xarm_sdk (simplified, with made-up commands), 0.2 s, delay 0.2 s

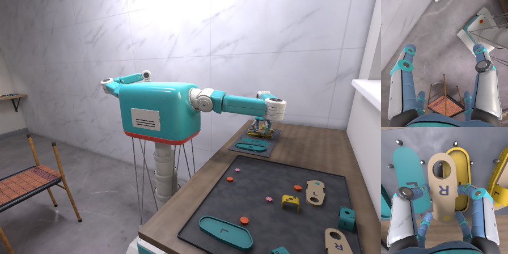R 376 -490 56, -1 -1 -100, 64 -77 0, 70, tips 0 -43 123, 39 0 123, 0 41 123, -43 0 123. L 341 376 187, 0 0 -100, 0 -100 0, 126, tips 0 73 123, 73 0 123, 0 -73 123, -73 0 123. Base. Camera -852 -708 509, 81 48 -33, 50 -87 -5
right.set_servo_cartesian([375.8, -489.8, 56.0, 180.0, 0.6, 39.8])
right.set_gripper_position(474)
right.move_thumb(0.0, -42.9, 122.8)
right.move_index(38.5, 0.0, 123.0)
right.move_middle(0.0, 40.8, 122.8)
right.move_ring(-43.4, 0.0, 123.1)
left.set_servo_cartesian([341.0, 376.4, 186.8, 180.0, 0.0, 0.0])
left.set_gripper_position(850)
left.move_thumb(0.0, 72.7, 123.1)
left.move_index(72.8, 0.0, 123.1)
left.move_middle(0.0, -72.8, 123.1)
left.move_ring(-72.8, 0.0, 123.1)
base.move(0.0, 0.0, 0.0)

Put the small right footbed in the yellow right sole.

right.set_servo_cartesian([383.9, -487.9, 45.2, 179.6, 0.3, 43.8])
right.set_gripper_position(375)
right.move_thumb(0.0, -35.7, 121.8)
right.move_index(23.5, 5.0, 120.0)
right.move_middle(-2.0, 24.7, 119.8)
right.move_ring(-26.5, 5.0, 120.1)
left.set_servo_cartesian([340.1, 376.6, 186.9, 180.0, 0.0, 0.0])
